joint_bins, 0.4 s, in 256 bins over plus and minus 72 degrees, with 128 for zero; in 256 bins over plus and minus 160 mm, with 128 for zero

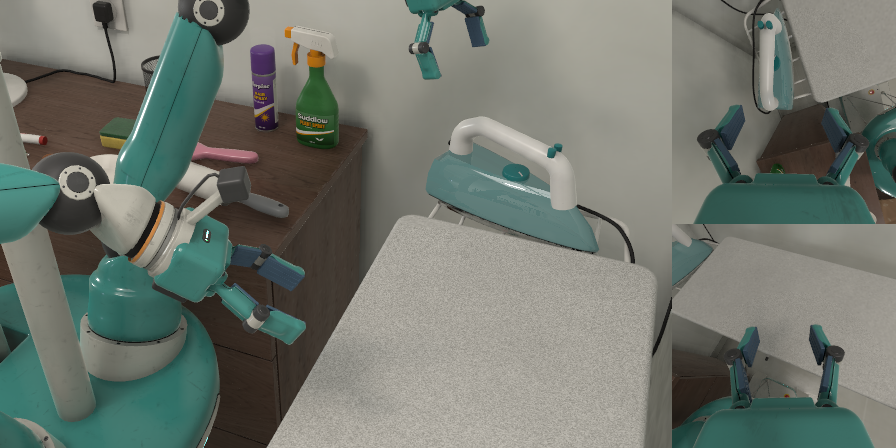R joints -50 -7 125 123 -36 57, 402 -7 1043, 74 34 -59, 41 -91 -1, 65. L joints 21 8 52 -8 91 128, 443 470 1109, 39 -2 -92, -39 -91 -15, 96. Torso joints 373. Camera 651 -506 1544, -30 75 -59, 93 37 0

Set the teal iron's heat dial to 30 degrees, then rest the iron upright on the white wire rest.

128 128 128 128 128 128 173 128 128 128 128 128 128 255 128
